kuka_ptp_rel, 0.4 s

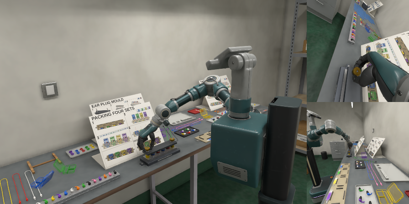R joints 112 40 -124 104 100 -31 2, 547 -43 84, 1 0 -100, 57 82 0, 21, tips 14 26 124, 24 62 125, 6 63 125, -10 43 56, -22 42 51. Torso joints 604. Base. Camera -186 806 668, 60 -75 -27, -79 -61 -5

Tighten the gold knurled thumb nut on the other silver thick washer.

PTP_REL {A1 -6.71, A2 0.88, A3 10.16, A4 7.10, A5 -33.49, A6 -18.87, A7 50.64}
GRIP(6.5)
